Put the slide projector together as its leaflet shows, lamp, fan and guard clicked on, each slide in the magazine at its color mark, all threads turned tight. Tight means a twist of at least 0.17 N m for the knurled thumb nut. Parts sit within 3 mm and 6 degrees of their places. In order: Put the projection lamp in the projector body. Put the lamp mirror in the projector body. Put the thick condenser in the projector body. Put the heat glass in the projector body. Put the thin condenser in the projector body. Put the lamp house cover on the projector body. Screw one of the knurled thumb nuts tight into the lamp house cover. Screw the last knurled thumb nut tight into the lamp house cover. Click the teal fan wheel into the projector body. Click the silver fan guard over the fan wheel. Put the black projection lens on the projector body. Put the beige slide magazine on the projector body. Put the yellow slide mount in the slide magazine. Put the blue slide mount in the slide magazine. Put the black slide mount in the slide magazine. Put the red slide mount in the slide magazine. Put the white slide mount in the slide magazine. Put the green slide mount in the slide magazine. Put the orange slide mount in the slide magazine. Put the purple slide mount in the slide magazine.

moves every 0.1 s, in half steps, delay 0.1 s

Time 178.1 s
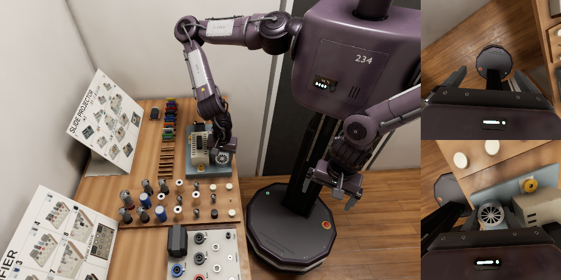C546 R505701417500600500402500521056e480593476 L580666352500600500415500552110e613532332

R504500502
R504496502
R504494502
hold
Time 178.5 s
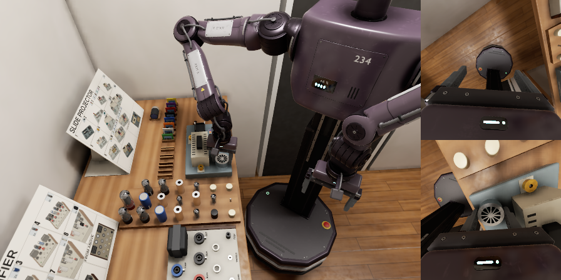C546 R505701417500600500402500521056e480593476 L580667352501600500415500552110e614532332

hold
R503496500
R503498500500500500510
hold
hold
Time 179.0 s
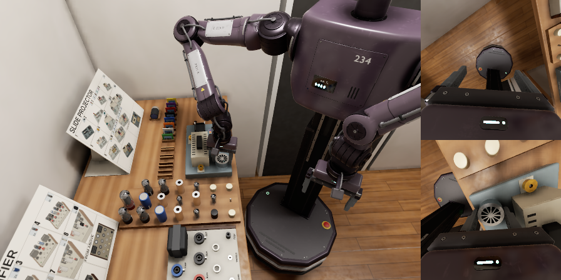C546 R505701417500600500402500521056e480593476 L580666352500600500415500552110e614532332

hold
hold
hold
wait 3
R503484500
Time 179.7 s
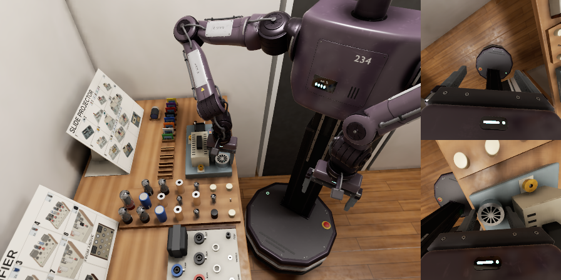C546 R505701417500600500402500521066e480593476 L580666352501600500415500552110e614532332

R503466500
R503438500
R503416503
R501412504
